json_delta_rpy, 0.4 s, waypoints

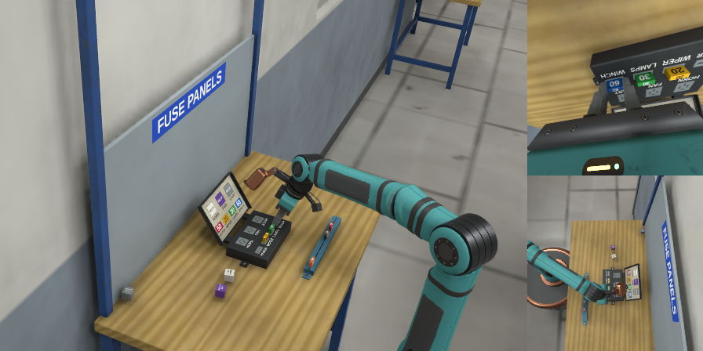R 405 -455 917, 30 -14 -94, 41 91 0, 26. Camera 617 1121 2108, -8 -83 -55, -100 4 9

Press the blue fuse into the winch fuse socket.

{"arm": {"position": {"x": 0.6, "y": -0.2, "z": 0.5}, "rotation": {"roll": -0.1, "pitch": -0.5, "yaw": 0.0}, "grip": 0.34}}
